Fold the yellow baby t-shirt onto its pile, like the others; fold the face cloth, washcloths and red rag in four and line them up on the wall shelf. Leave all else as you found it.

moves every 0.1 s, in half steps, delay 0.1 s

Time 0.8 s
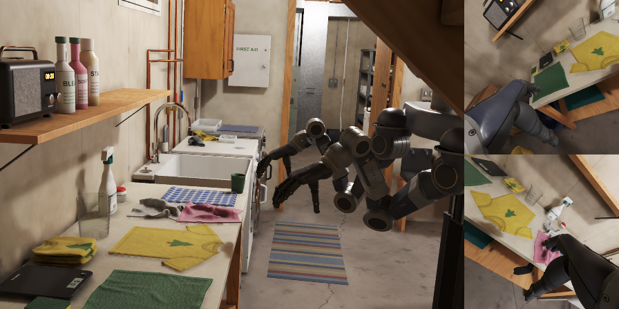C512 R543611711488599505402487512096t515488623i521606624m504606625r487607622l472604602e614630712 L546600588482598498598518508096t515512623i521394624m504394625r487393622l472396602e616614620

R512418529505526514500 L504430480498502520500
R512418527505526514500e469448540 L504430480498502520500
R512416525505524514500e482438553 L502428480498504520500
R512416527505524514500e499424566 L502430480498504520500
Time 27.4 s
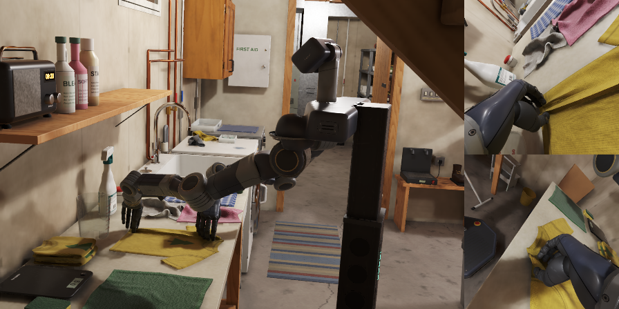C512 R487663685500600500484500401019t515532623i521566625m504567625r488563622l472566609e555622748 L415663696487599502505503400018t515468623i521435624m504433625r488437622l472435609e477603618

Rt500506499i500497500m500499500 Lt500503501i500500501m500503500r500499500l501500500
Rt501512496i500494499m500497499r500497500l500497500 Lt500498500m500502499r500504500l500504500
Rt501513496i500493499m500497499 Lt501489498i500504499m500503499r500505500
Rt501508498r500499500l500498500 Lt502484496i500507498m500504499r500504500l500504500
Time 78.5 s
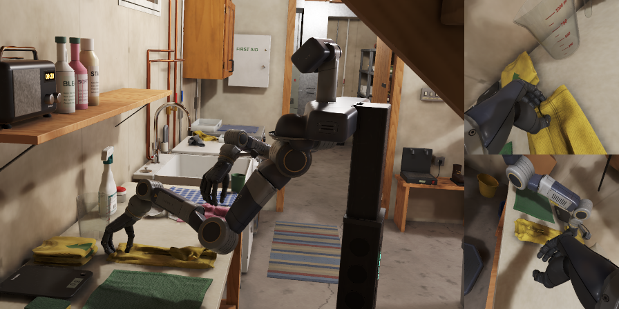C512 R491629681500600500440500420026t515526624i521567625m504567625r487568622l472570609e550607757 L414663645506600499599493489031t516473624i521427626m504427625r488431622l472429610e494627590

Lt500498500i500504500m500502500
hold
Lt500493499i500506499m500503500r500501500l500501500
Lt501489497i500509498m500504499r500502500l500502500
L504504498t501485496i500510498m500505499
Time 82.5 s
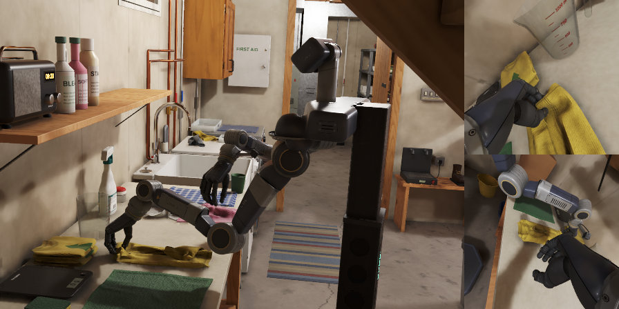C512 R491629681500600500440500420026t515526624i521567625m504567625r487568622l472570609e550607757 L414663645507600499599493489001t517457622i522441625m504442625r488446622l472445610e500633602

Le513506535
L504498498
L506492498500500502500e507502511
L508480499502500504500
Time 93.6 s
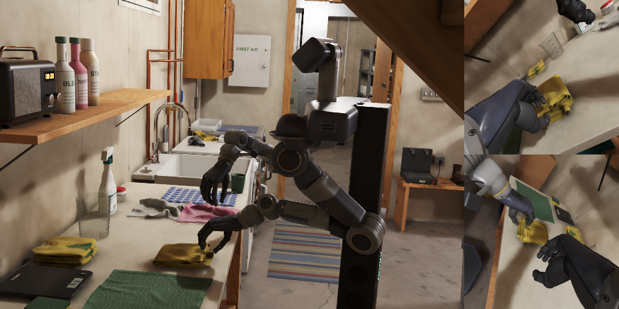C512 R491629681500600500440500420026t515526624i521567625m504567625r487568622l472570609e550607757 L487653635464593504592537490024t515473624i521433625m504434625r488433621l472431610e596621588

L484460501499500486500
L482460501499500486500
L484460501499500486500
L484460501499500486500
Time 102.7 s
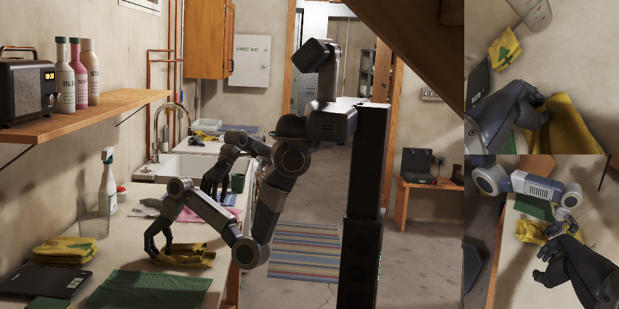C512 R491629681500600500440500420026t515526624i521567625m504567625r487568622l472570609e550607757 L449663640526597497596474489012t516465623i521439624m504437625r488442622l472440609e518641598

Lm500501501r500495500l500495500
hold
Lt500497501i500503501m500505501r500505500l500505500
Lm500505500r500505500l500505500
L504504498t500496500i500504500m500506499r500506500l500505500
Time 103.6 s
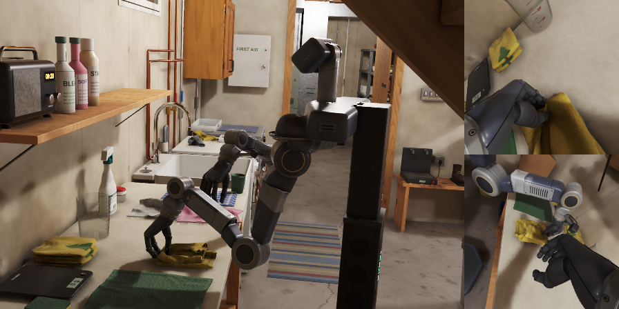C512 R491629681500600500440500420026t515526624i521567625m504567625r487568622l472570609e550607757 L449662640525597497596474489007t515465625i521443626m504444626r488446622l472443609e518641598

L504504498i500505499m500507499
Li500502499m500507499l500503500
Lt501483495i499507497m500503497r500502500
Lt502470489i498514494m501506495
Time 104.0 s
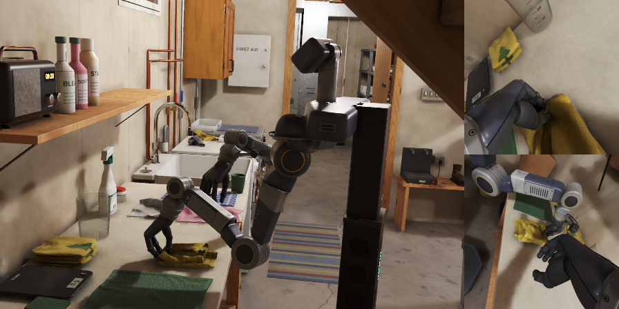C512 R491629681500600500440500420026t515526624i521567625m504567625r487568622l472570609e550607757 L449662640526597497596474489005t515469625i522447626m504450627r488452621l473450609e518641598

Lt504459481i498520491m501509494
L502504500m501509495
Lt505463482
Lt505463481i499521490m502510494
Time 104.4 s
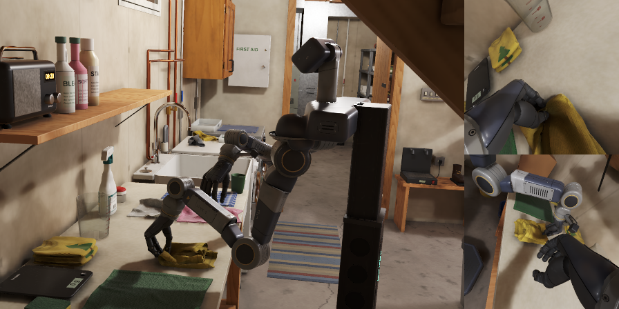C512 R491628681500600500440500420026t515526624i521567625m504567625r487568622l472570609e550607757 L449662640526597497596474489001t515464625i520448626m503449625r488453622l472451609e518641598

hold
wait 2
L502502498
hold
Lm499511494
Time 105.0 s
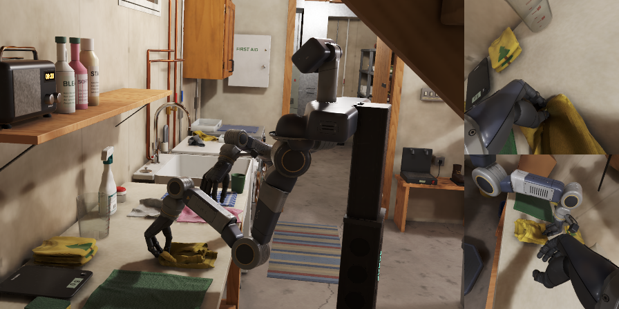C512 R491629681500600500440500420026t515526624i521567625m504567625r487568622l472570609e550607757 L449662640526597497596474489000t516464625i522448626m506448626r487453622l472451609e518641598

hold
Lt504463482
hold
L502496498
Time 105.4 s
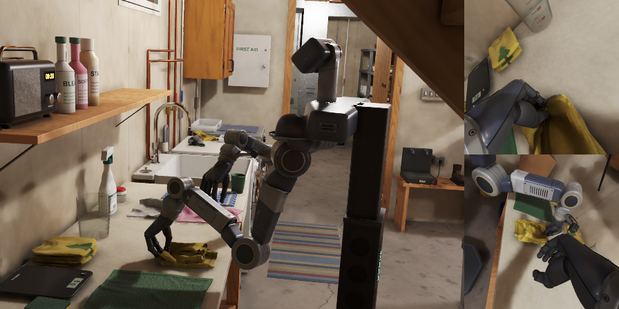C512 R491629681500600500440500420026t515526624i521567625m504567625r487568622l472570609e550607757 L449662640526597497596474489000t515463625i522448626m504448626r488453622l472451609e518641598

L502488498500500504500
L502482500502500506500
L504476500502500506500
L504472498502500506500
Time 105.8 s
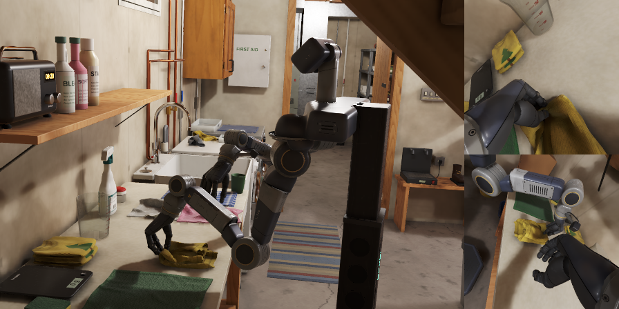C512 R491629681500600500440500420026t515526624i521567625m504567625r487568622l472570609e550607757 L449660640523597497597476489000t515462624i522447626m504448626r488453622l472451609e518641598

L504472498500500506500
L504472498500500506500
L504472500502500506500
L504478500
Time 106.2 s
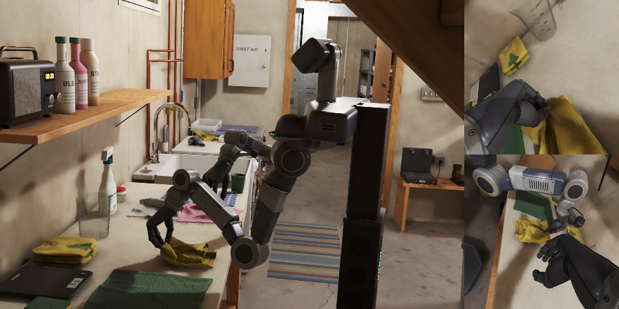C512 R491629681500600500440500420026t515526624i521567625m504567625r487568622l472570609e550607757 L450654640519598498598481489000t515462624i522447626m504448626r488453622l472451609e517641598

L504488500500500502500
hold
hold
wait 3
L500486498502500504500
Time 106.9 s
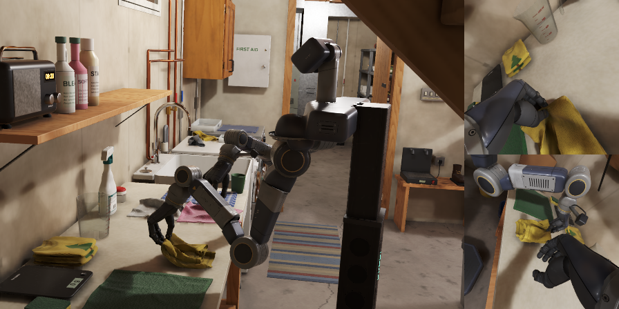C512 R491629681500600500440500420026t515526624i521567625m504567625r487568622l472570609e550607757 L450652640518598498598482489000t515462624i522447626m504448626r488453622l472451609e517641598

L500472498501500508500
L500458498501498510500
L500448498501500512500
L500442498501500516500
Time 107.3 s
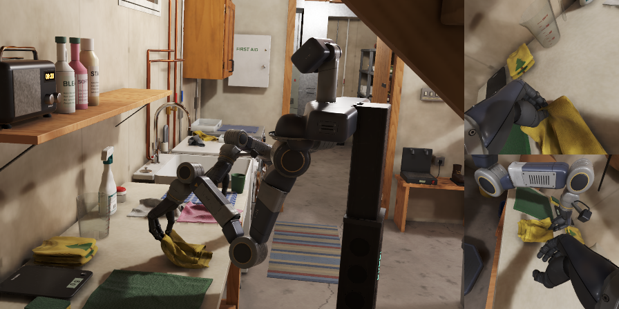C512 R491629681500600500440500420026t515526624i521567625m504567625r487568622l472570609e550607757 L449646640513599499599487489000t515462624i522447626m504448626r488453622l472451609e516640598

L500442498501500516500
L502442498503500514500
L500442498503500514500
L492446497501500516500
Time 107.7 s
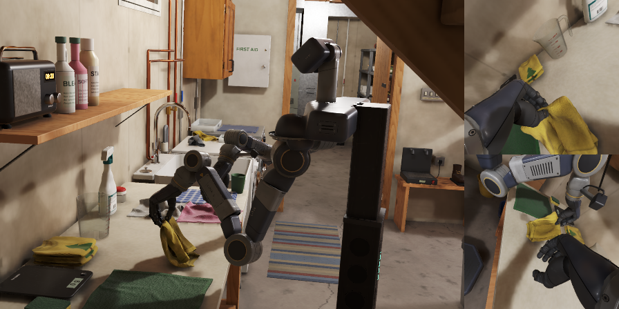C512 R491629681500600500440500420026t515526624i521567625m504567625r487568622l472570609e550607757 L449634640501600500599499489000t515461624i522447626m504448626r488453622l472451609e512639599

L484448497501500516500
L480448496503500516500
L476448496503500516500e470484494
L476450496503500516500e470482494
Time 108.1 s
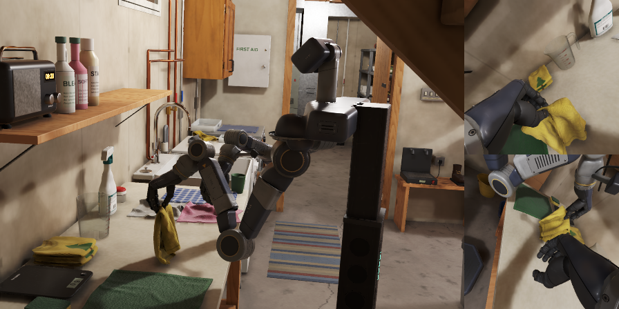C512 R491629681500600500440500420026t515526624i521567625m504567625r487568622l472570609e550607757 L445623639489599502599511489000t515461624i522447626m504448626r488453622l472451609e506636599

L474452496501500518500
L470460496501500518500
L464470495503500516500
L456482497503500516500
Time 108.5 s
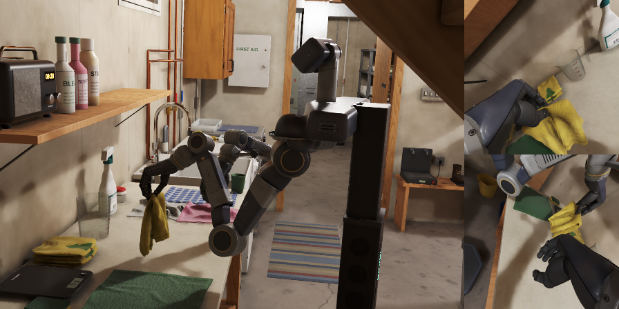C512 R491629681500600500440500420026t515526624i521567625m504567625r487568622l472570609e550607757 L438613639477597503597523489000t515461624i522447626m504448626r488453622l472451609e501633598

L450490496501500516500
L448494494501500516500
L448492494503500516500
L448494496503500516500
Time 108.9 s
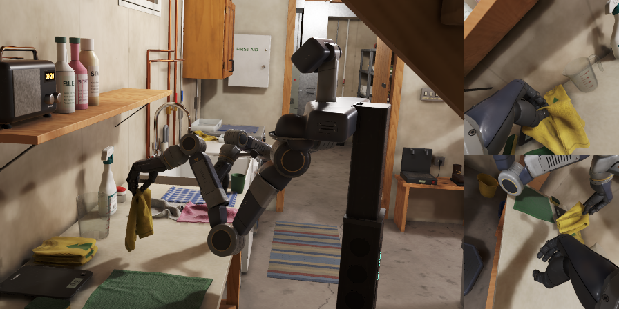C512 R491629681500600500440500420026t515526624i521567625m504567625r487568622l472570609e550607757 L427610638466594504593534489000t515461624i522447626m504448626r488453622l472451609e500632597

L448492496503500518500
L450492496503500518500
L450494496501500516500
L448494494501498516500
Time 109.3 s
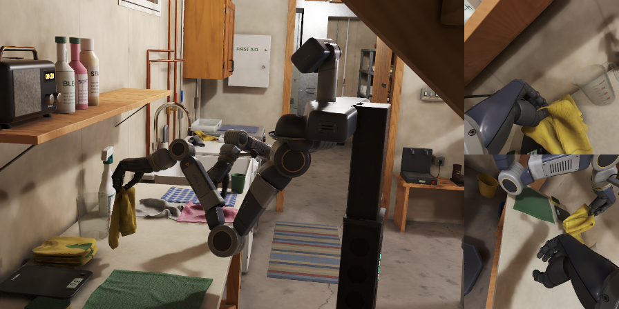C512 R491629681500600500440500420026t515526624i521567625m504567625r487568622l472570609e550607757 L415608638455589506588546490000t515461624i522447626m504448626r488453622l472451609e500632596

L448494494503498516500
L448494496503500516500e493494491
L448494498503500516500
L448498498501500514500
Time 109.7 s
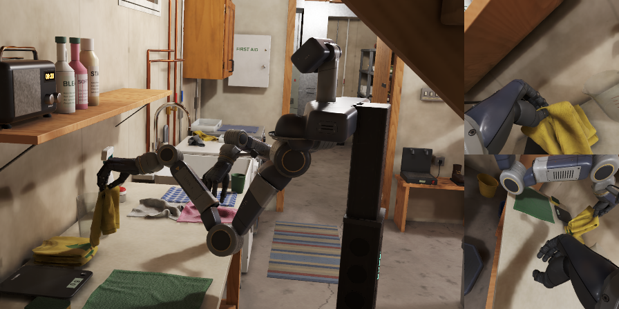C512 R491629681500600500440500420026t515526624i521567625m504567625r487568622l472570609e550607757 L402607637445583506583555491000t515461624i522447626m503448626r488453622l472451609e499631595

L448502500501500512500
L448502500501500512500
L448500500501500514500
L450500498503500514500
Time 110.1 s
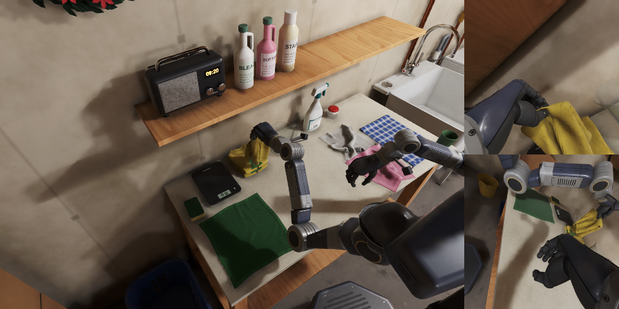C546 R616725422500600500400500498026t515526624i521567625m504567625r487568622l472570609e713703422 L521704475468578553541562433000t515461624i522447626m503448626r488453622l472451609e551725366

L468500538512500505500
L468502541510500507500
L467502543512500508500
L468502541512500508500
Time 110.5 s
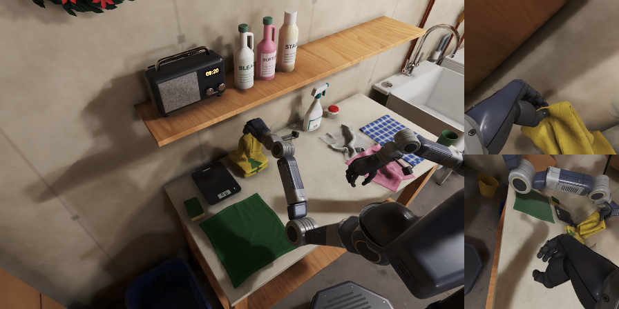C546 R616725422500600500400500498026t515526624i521567625m504567625r487568622l472570609e713703422 L512704486464572560537570439000t515461624i522447626m503448626r488453622l472451609e550722370

L468500538510500507500
L475500531509500505500
L483498522507500504500
L492500509
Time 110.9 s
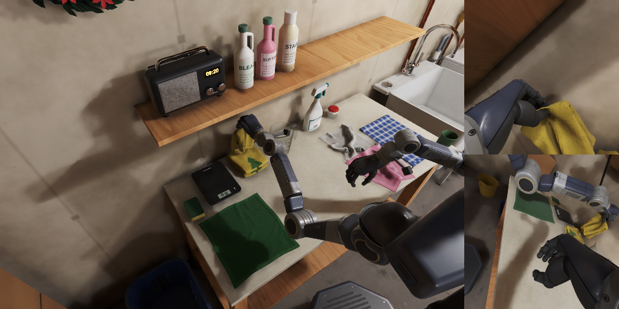C546 R616725422500600500400500498026t515526624i521567625m504567625r487568622l472570609e713703422 L505704495461565565534576444000t515460624i522447626m503448626r488453622l472451609e550719375

hold
hold
hold
hold
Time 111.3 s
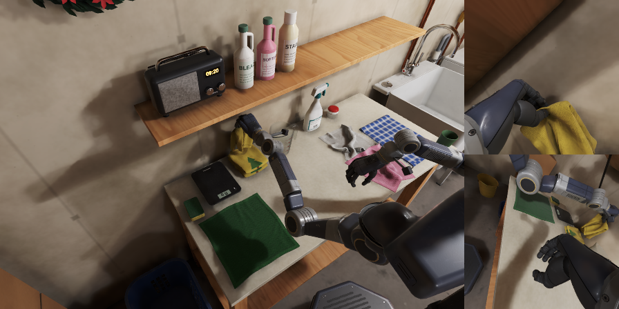C546 R616725422500600500400500498026t515526624i521567625m504567625r487568622l472570609e713703422 L504705497461564566533577445000t515460624i522447626m503448626r488453622l472451609e550718376

L503498497
hold
hold
hold
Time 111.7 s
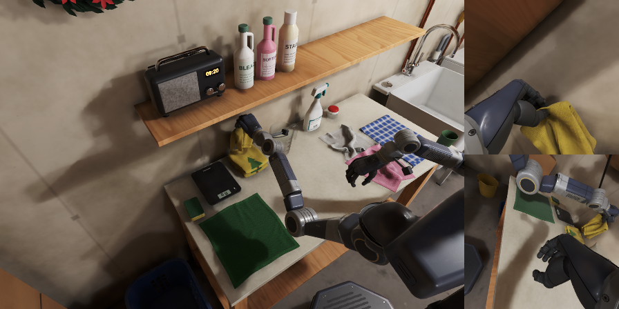C546 R616725422500600500400500498026t515526624i521567625m504567625r487568622l472570609e713703422 L504705497461564566533577445000t515460624i522447626m503448626r488453622l472451609e550718376

hold
hold
hold
hold
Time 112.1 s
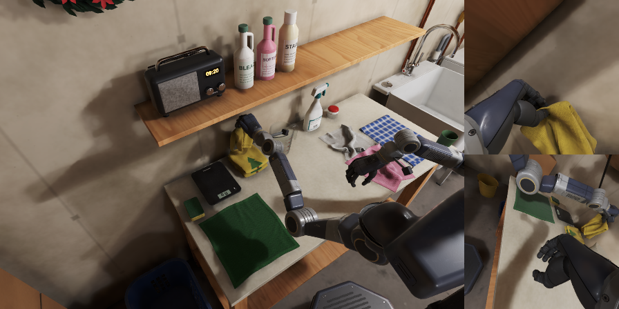C546 R616725422500600500400500498026t515526624i521567625m504567625r487568622l472570609e713703422 L504705497461564566533577445000t515460624i522447626m503448626r488453622l472451609e550718376

hold
hold
hold
hold
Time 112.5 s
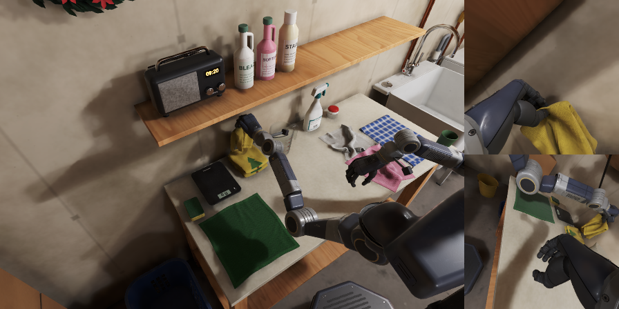C546 R616725422500600500400500498026t515526624i521567625m504567625r487568622l472570609e713703422 L504705497461564566533577445000t515460624i522447626m503448626r488453622l472451609e550718376

hold
hold
hold
hold
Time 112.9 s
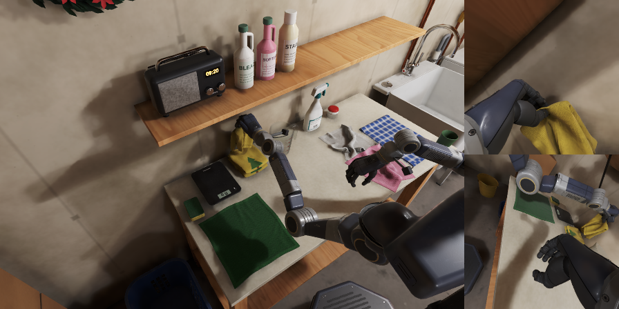C546 R616725422500600500400500498026t515526624i521567625m504567625r487568622l472570609e713703422 L504705497461564566533577445000t515460624i522447626m503448626r488453622l472451609e550718376

hold
hold
L499498504501500501500
L493498510503500503500
L490500518507500504500
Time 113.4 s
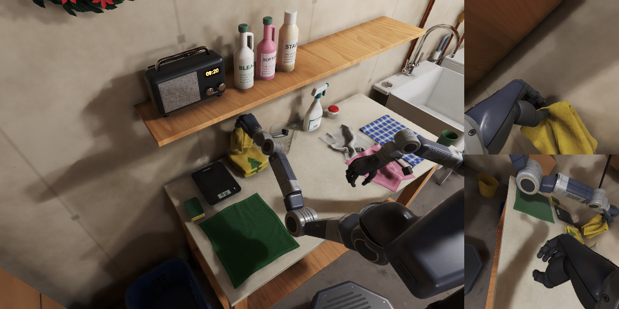C546 R616725422500600500400500498026t515526624i521567625m504567625r487568622l472570609e713703422 L504705497460564566533577446000t515460624i522447626m503448626r488453622l472451609e551718377

L484500523509500505500
L484500526509500505500
L484500523509498505500
L489508515507498504500
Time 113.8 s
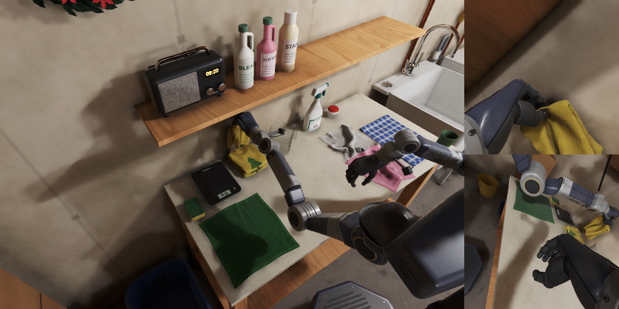C546 R616725422500600500400500498026t515526624i521567625m504567625r487568622l472570609e713703422 L501705503458559570530581450000t515460624i522447626m503448626r488453622l472451609e554715382

L497520506503500503500
L503528497
L505528491
L508524483
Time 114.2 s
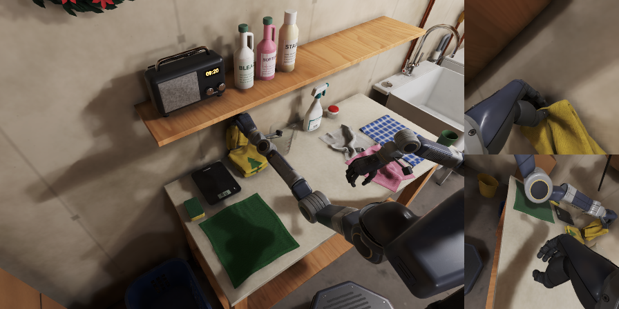C546 R616725422500600500400500498026t515526624i521567625m504567625r487568622l472570609e713703422 L499709506457556571529583452000t515460624i522447626m503448626r488453622l472451609e565713389

L509518475
L510510468
L514506467e463540448
L517508467e465534449
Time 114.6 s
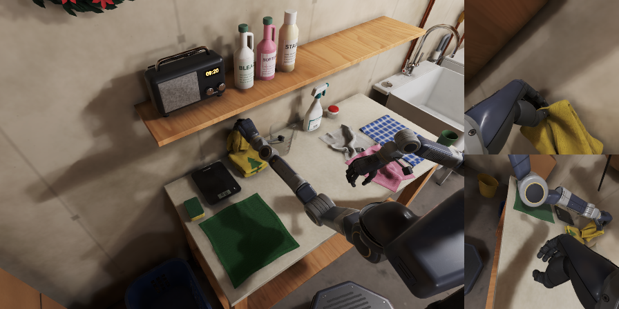C546 R616725422500600500400500498026t515526624i521567625m504567625r487568622l472570609e713703422 L502714502457556571529583452000t515460624i522447626m503448626r488453622l472451609e568718386

L518510468e482528460
L520508469e495524466
L518510471e498522469
R501498499 L518510471e501518472
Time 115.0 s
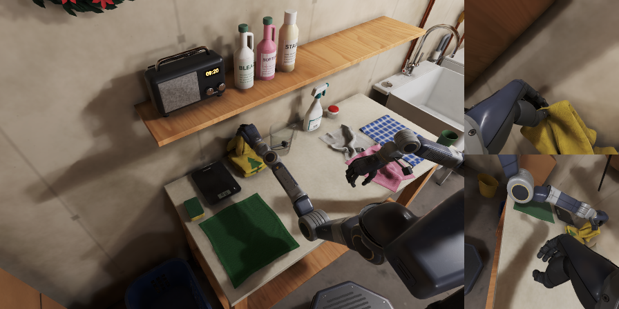C546 R616725422500600500400500498026t515526624i521567625m504567625r487568622l472570609e713703422 L505717496457556571529583452000t515460624i522447626m503448626r488453622l472451609e563725376

L517512469499500499500e503518473
L515512471e504516474
L515512471e506516476
L517512472e509516475
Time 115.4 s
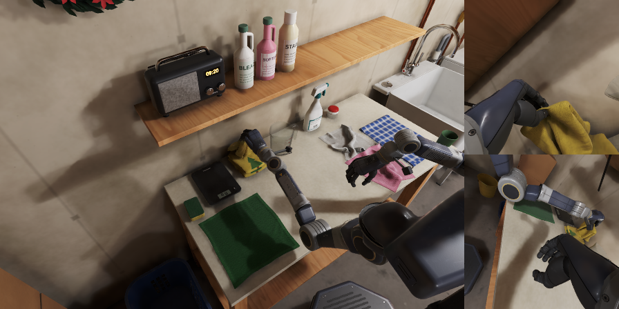C546 R616725422500600500400500498026t515526624i521567625m504567625r487568622l472570609e713703422 L509720490457557571530582452000t515460624i522447626m503448626r488453622l472451609e563729369

L517514472499500499500e510516477
L516516474e513514479
L513520477e516512482
L513522477497502500500e518512484
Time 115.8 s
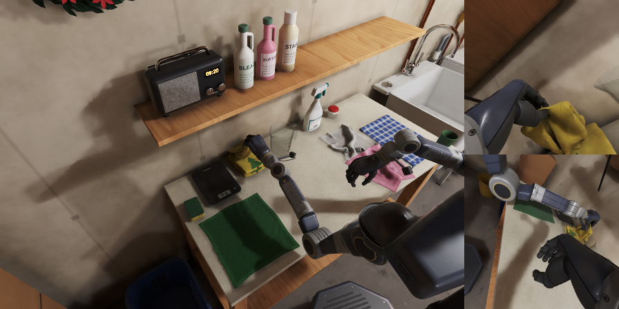C546 R616725422500600500400500498026t515526624i521567625m504567625r487568622l472570609e713703422 L512723485458557570530582451000t515460624i522447626m503448626r488453622l472451609e566733363

L513522477e518512484
L514522478e518510484
L513522479
L510518482499500499500
